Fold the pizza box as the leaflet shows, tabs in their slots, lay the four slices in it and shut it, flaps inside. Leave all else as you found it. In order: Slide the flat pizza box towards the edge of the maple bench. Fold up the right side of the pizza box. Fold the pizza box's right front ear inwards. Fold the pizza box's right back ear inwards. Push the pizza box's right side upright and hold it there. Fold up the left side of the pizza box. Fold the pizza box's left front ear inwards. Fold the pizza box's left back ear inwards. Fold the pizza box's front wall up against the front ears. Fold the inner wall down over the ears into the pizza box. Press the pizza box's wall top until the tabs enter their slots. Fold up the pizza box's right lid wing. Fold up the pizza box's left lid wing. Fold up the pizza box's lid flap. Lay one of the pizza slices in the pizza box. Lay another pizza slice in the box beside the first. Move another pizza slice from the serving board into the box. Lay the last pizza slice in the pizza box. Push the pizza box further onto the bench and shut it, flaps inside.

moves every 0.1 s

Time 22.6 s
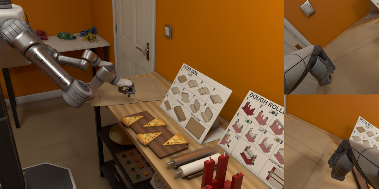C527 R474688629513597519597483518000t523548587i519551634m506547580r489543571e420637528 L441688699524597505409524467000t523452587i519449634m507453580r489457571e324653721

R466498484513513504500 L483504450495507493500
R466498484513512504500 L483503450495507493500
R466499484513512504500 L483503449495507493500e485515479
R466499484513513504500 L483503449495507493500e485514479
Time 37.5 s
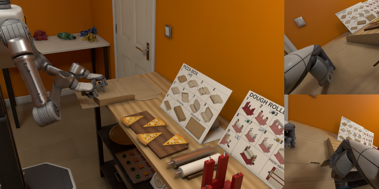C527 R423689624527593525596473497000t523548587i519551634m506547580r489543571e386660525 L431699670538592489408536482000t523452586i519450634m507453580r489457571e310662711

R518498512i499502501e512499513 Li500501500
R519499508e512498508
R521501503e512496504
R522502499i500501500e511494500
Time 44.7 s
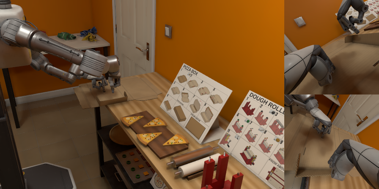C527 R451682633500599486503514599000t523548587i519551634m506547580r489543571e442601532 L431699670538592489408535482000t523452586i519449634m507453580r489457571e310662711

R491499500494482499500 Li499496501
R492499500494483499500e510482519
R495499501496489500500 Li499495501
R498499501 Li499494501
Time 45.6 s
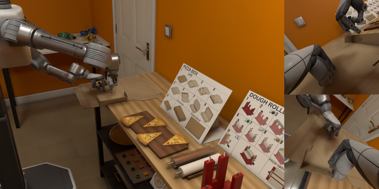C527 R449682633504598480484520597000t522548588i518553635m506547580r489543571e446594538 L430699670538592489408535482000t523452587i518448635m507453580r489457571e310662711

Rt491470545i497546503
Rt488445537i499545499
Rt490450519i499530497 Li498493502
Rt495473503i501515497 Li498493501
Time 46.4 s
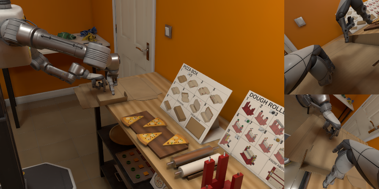C527 R449682633504598480484520597071t509491633i517609635m506547580r489543571e446594538 L430698670538592489408535482000t523452586i518446634m507453580r489457571e310662711

R499524500
R497528502 Li499496502
R497525506
R495515511 Li499496502
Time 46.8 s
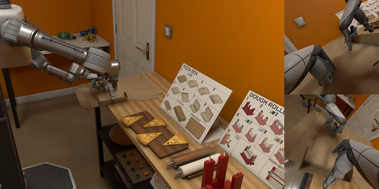C527 R448692634504598480484521597072t509490633i517608636m506547580r489543571e444601541 L430698670538592489408535482000t523452586i518447635m507453580r489457571e310662711

R494506515 Li499495502
R495504513 Li499496501
R495507509 L499503502
R497510505501500500500t501506502 L496487510499498501500i499497501
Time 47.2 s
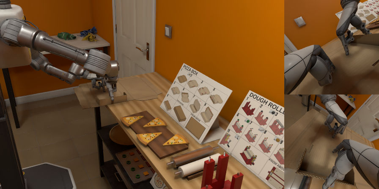C527 R446695639504598480484521597076t508485631i517607636m506547580r489543571e444605545 L430699670537592489408535482000t523452586i518447635m507453580r489457571e310662711

R498511502t501507502 L490470520497496500500
Rt501507502i500509497 L483468526494491500500i500501500e484491517
Rt501507502i499511496 L478479527491487501500i500503499
Ri500513496 L478490526489485501500
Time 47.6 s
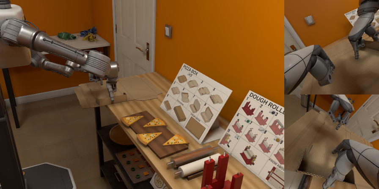C527 R446695640505598483484518597072t508488632i517604637m506547580r489543571e444605545 L424688679539591486411533469000t523452586i518446635m507453580r489457571e303659717

Rt501507502i500514495 L478495524489484501500
Ri500515494 L478497523490483500500i500501500
Rt501507502i500516494 L478498523490483500500e473505488
Ri500514494 L477498523489483501500
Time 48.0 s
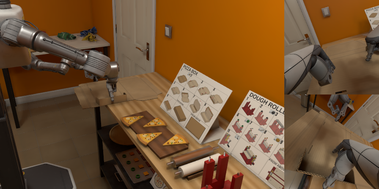C527 R446695640504598483484518597073t509488632i516608636m506547580r489543571e444606545 L415686688542589481421526445000t523452586i519448635m507453580r489457571e291661712

Rt501508502i500515494 L477498523489484501500
Ri500515494 L478498523489484501500
R498509500 L478498523490483500500
Rt501507502 L477498523490483500500e479501487
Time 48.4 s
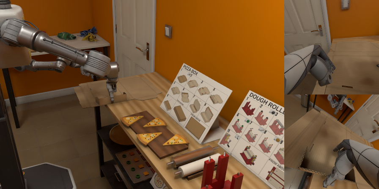C527 R446696640504598483484518597073t509493634i516617632m506547580r489543571e444606545 L406685697546586477436515425000t523452586i519449634m507453580r489457571e281662707

L476499522490484501500
Rt500502500i501503498 L476505525489484501500
Rt500500499i501502499 L477515527490485500500
Ri501500500 L481530526494490500500
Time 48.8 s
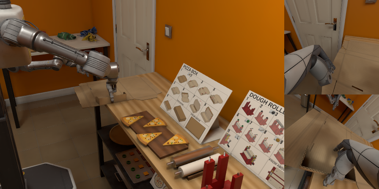C527 R446696640504599484484517597072t509495634i516618632m506547580r489543571e443606545 L396687707551582475455502411000t523452586i519449634m507453580r489457571e271662702

Ri501500500 L487539522498495501500e486498494
Ri502499500 L493528514
Ri502498500 L497511506500499500500
Ri502498501
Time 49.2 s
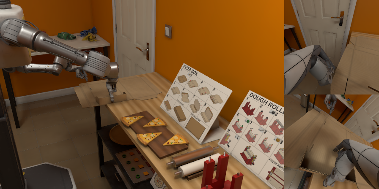C527 R446696640504599484484516597072t509494633i516616632m506547580r489543571e443606544 L392698713552582476458499409000t523452586i519449634m507453580r489457571e267661700

Ri502497501
Ri502497501
Ri502496501
hold
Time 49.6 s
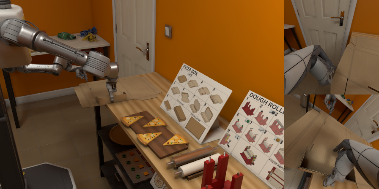C527 R446696641504599484484516597071t509494633i516615633m506547580r489543571e443606545 L392698713552582476459499409000t523452586i519449634m507453580r489457571e267661700

L501500499
hold
Ri502497501
hold
hold
hold
Ri503496501
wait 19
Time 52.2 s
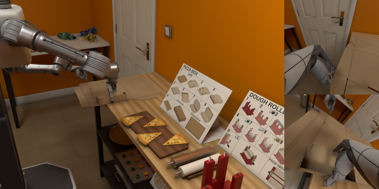C527 R446696641504599484484516597071t509494633i516615633m506547580r489543571e443607544 L393698713552582476459499409000t523452586i519449634m507453580r489457571e268661699

L499509503500501500500
L499517504
L502514495
L505505486
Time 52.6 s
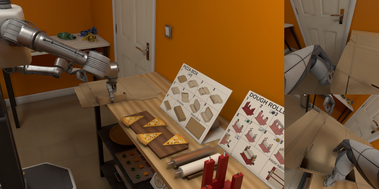C527 R446696641504599484484516597071t509494633i516615633m506547580r489543571e443607544 L393703712552582475458499409000t523452586i519449634m507453580r489457571e268662698

L505494486
L503486492
L502481493e503499506
L503480492
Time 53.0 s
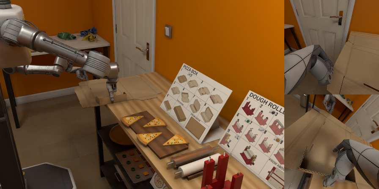C527 R446696641504599484484516597071t509493633i516614633m506547580r489543571e443606544 L394698710552582476458499409000t523452586i518445635m507453580r489457571e269663697

L505482490i501504499
L506483487
L506486485i501504499
Ri502498500 L507489483i501504498
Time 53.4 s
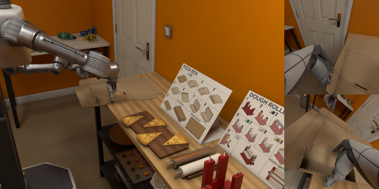C527 R446696641504599484484516597071t509493633i516614633m506547580r489543571e443606544 L396693705552582476458499409000t523452586i518446635m507453580r489457571e271664696

L508492482i501505498
L508496480e510505493
L508500480
Ri502499500 L507504481i500503499
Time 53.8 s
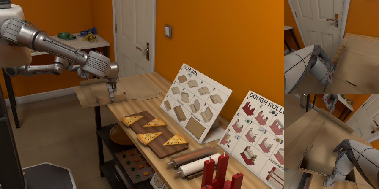C527 R446696641504599484484516597071t509493633i516614633m506547580r489543571e443606544 L399692698552582476458500409000t523452586i519449634m507453580r489457571e275666693

L506508482
L505510484
Ri502499500 L503508489i500501499
Ri502499500
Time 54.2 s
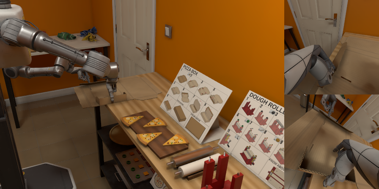C527 R446696640504599484484516597071t509493633i516614633m506547580r489543571e443606544 L401694694552582476458500409000t523452586i519448634m507453580r489457571e277667688

Li500501500
Li500502499
Ri502500500
Li500501499
hold
Li499500500
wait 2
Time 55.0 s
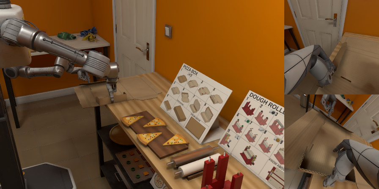C527 R446696640504599484484516597071t509493633i516614633m506547580r489543571e443606544 L401694694552582476458500409000t523452586i518448635m507453580r489457571e277667688

Li500501499
hold
Ri502501499
Li500500499
hold
L501501497i500499500
L500490501
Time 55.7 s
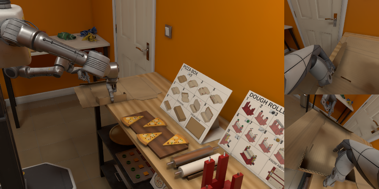C527 R446696640504599484484516597071t509494633i516614633m506547580r489543571e443606544 L401694694552582476458500409000t523452586i519448634m507453580r489457571e277667688

L497479505501501500500i499498500
L491475508505503501500e497494520
L486479509509506503500i499496501e493491525
L482487508512508505500
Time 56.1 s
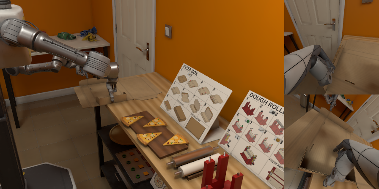C527 R446696640504599484484516597071t509494633i516615633m506547580r489543571e443606544 L397685698549585480453506412000t523452586i519449634m507453580r489457571e275665695

L481493506514509505500i499497501
L481496505516510505500i500498501
L481497504516510505500i500499500
L481498505515510505500i500501500
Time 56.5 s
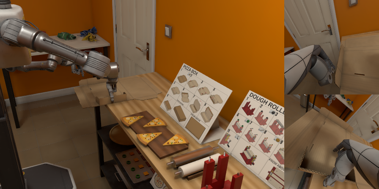C527 R446696640504599484484516597071t509494633i516615633m506547580r489543571e443606544 L388683700540591494440521422000t523452586i519448635m507453580r489457571e269661702

L482498504514509505500e487486519
L488498503509506503500
Ri502500500
hold
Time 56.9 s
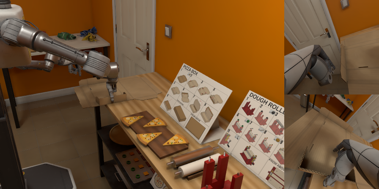C527 R446696640504599484484516597071t509494633i516615633m506547580r489543571e443606544 L384683702536593501434527430000t523452586i519448634m507453580r489457571e265656707

hold
hold
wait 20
L499514499
L500526497
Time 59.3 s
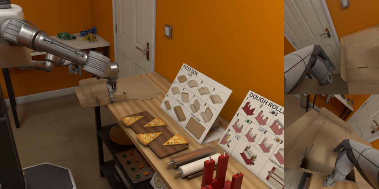C527 R446696640504599484484516597071t509494633i516615633m506547580r489543571e443606544 L384685702536593501434526429000t523452586i519448634m507453580r489457571e265657706

L502525492500499500500
L504516487
L507506483e509509490
L509498481e514509492
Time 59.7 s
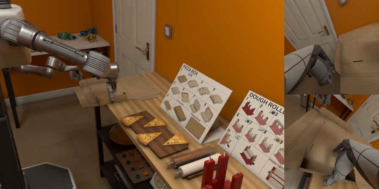C527 R446696640504599484484516597071t509494633i516615633m506547580r489543571e443606544 L386692697536593501435526429000t523452586i519448635m507453580r489457571e266660701

L513495483i500501500
L516495485
L518494489
L520495493
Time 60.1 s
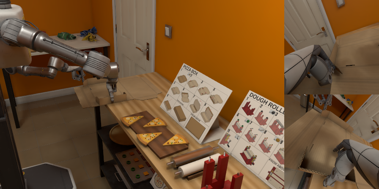C527 R446696640504599484484516597071t509494633i516615633m506547580r489543571e443606544 L392690691536593502435526429000t523452586i519450634m507453580r489457571e274664697

L521496497
L521498501i500498501e524505504
L521499506
L520500510
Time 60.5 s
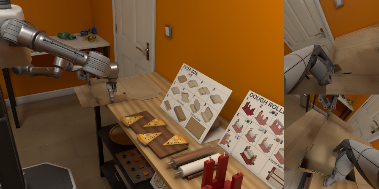C527 R446696640504599484484516597071t509494633i516615633m506547580r489543571e443606544 L401690691536593501435526429000t523452586i519449634m507453580r489457571e283666698

L517501514
L513502517
L510503519
L507503520i499498501
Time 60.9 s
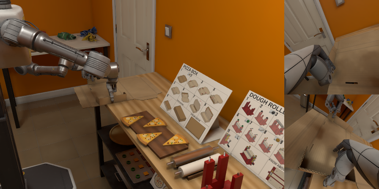C527 R446696640504599484484516597071t509494633i516615633m506547580r489543571e443606544 L407691698536593501435526429000t523452586i519449634m507453580r489457571e288666701

L503502513e502496510
hold
hold
L499497499
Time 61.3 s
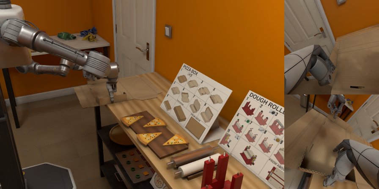C527 R446696640504599484484516597071t509494633i516615633m506547580r489543571e443606544 L408691701536593501435526429000t523452586i519449634m507453580r489457571e289665704

L500486498
L503475499
L518477509500502504500e529495516
L534486520501504508500i500499500e546490527
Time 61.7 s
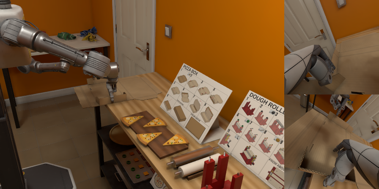C527 R446696640504599484484516597071t509494633i516615633m506547580r489543571e443606544 L411684702535594501434525429000t523452586i519449634m507453580r489457571e294664706

L545493529502505510500e554485530
L547497531502505510500e553482527
L546498532502505510500e552479524
Ri501500500 L546498532502505509500i500498501e551478521
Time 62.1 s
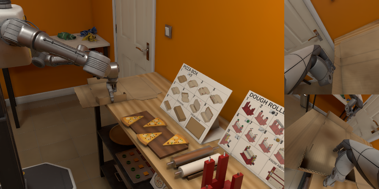C527 R446696640504599484484516597071t509494633i517615633m506547580r489543571e443606544 L429683714521598501426517435000t523452587i519450634m507453580r489457571e316657718

L546500532501506509500
L543504530501505509500
L529515520501503506500
L513524508501502502500
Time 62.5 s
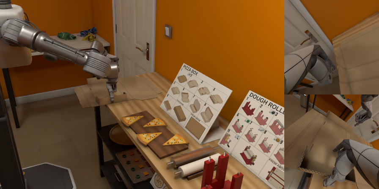C527 R446696640504599484484516597071t509494633i517615633m506547580r489543571e443606544 L446685726508600501420508440000t523452587i519448635m507453580r489457571e334649722

L505523495
L504514487499502499500
L505505481498504498500
L504498479498506498500
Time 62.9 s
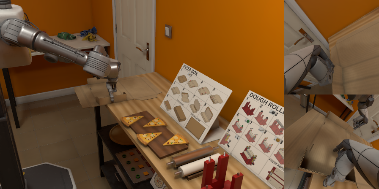C527 R446696640504599484484516597071t509494633i516615633m506547580r489543571e443606544 L448692722509600500418507443000t523452587i519448635m507453580r489457571e335650719

L500495478497507498500i499500500e499499501
L496495479497507499500
L491495480496507498500
L487496481496507498500i500501500
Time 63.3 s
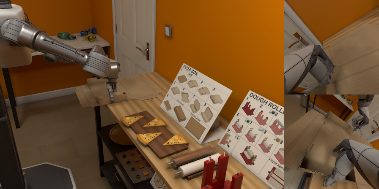C527 R446696640504599484484516597071t509494633i516615633m506547580r489543571e443606544 L447690713511599495413507451000t523452587i518447635m507453580r489457571e333651720

L483497485496507498500i500502499
Ri502499500 L481498488497507499500
L478500493497507499500i500503499
L477501497496507498500i499500500
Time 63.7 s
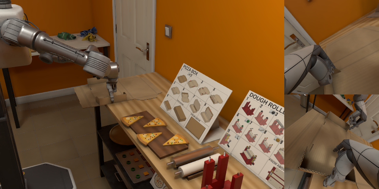C527 R446696640504599484484516597071t509494633i516615633m506547580r489543571e443606544 L440689707513599490409508460000t523452586i518448635m507453580r489457571e324652722

L477503503496507498500
L478504506496507499500i500502499
L479505510496507499500i500503499
L482505513497507498500i500502500
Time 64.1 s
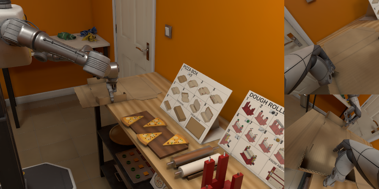C527 R446696640504599484484516597071t509494633i516615633m506547580r489543571e443606544 L431691709514598483405508469000t523452587i519449634m507453580r489457571e313651727

L489502510
Li500502499
hold
L500500499
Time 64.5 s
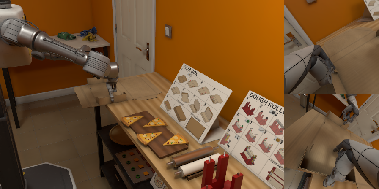C527 R446696640504599484484516597071t509494633i516615633m506547580r489543571e443606544 L428691712515597482404509472000t523452587i519451634m507453580r489457571e309649730

hold
hold
hold
Li499499501
hold
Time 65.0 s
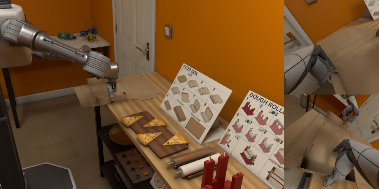C527 R446696640504599484484516597071t509494633i516615633m506547580r489543571e443606544 L428692712514597482404509472000t523452587i519451634m507453580r489457571e309649730

Li499498501
Li500499500
hold
Li500501500
Li499498501
Li499499501
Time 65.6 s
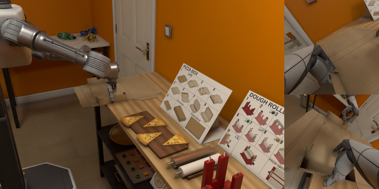C527 R446696640504599484484516597071t509494633i516615633m506547580r489543571e443606544 L428692712514597482404509472000t523452586i519449634m507453580r489457571e309649730

Li499498501
hold
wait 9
Li499498501
hold
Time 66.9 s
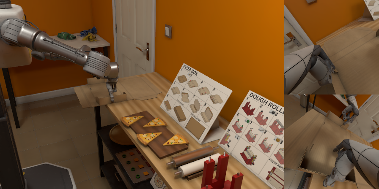C527 R446696640504599484484516597071t509494633i516615633m506547580r489543571e443606544 L428692712514597482404509472000t523452586i518448635m507453580r489457571e309649730

hold
hold
Ri501500499 Li500501500
hold
hold
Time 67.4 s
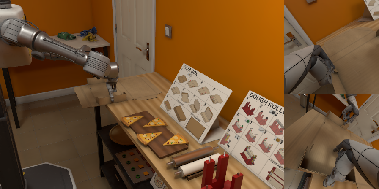C527 R446696640504599484484516597071t509494633i516615633m506547580r489543571e443606544 L428692712514597482404509472000t523452586i518448635m507453580r489457571e309649730

hold
hold
hold
hold
hold
Ri502500499
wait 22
Ri502501499
L500497500
R498508497495500500500 L502486497e506493508
R498510496494500499500 L501473495500501499500e506491511
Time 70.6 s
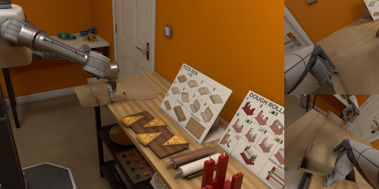C527 R446696640504599484484516597071t509494633i516615633m506547580r489543571e443606544 L429689711515597482404509472000t523452586i519449634m507453580r489457571e310648731

R498511495493500499500 L491467492500503495500e491493509
R498513495 L477468490501505490500
R498515495492501499500i503499500 L465474489501507486500
R498516494 L458480488501509484500
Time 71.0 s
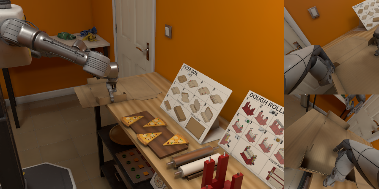C527 R446696640505599484484517597071t509494633i516616633m506547580r489543571e443606545 L421676707526595482405522479000t523452586i519449634m507453580r489457571e299646733

L455483488502509482500
R498516495491500500500 L455484489502509482500
Ri503498501 L455485488501509482500
Ri503497501 L458486489501509483500
